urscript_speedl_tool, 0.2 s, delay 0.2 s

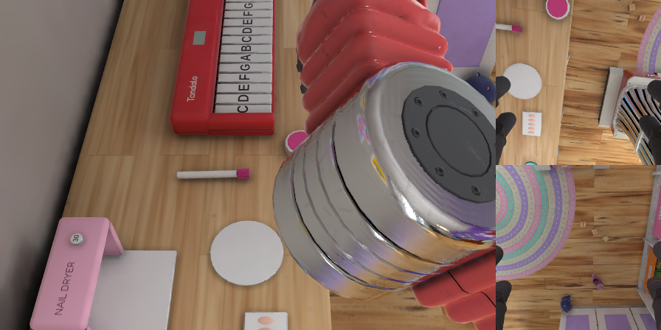R 589 492 509, 0 100 0, -100 0 3, 126, tips 18 -74 147, 18 74 147, -18 74 147, -18 -74 147. L 115 455 501, 0 100 3, 100 0 7, 120, tips 18 68 147, 18 -68 147, -18 -68 147, -18 68 147. Camera 735, -4 78 62, 100 5 0

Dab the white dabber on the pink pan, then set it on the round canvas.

speedl(in_tool([0.000, 0.000, 0.000, 0.00, 0.00, 0.00]), a=5) # right
rq_move(0) # right
set_thumb([0.000, 0.000, 0.000]) # right
set_index([0.000, 0.000, 0.000]) # right
set_middle([0.000, 0.000, 0.000]) # right
set_ring([0.000, 0.000, 0.000]) # right
speedl(in_tool([0.057, -0.111, 0.066, 0.08, 0.22, -0.68]), a=5) # left
rq_move(67) # left
set_thumb([0.000, -0.014, 0.000]) # left
set_index([0.000, 0.034, 0.000]) # left
set_middle([0.000, 0.034, 0.000]) # left
set_ring([0.000, -0.034, 0.000]) # left
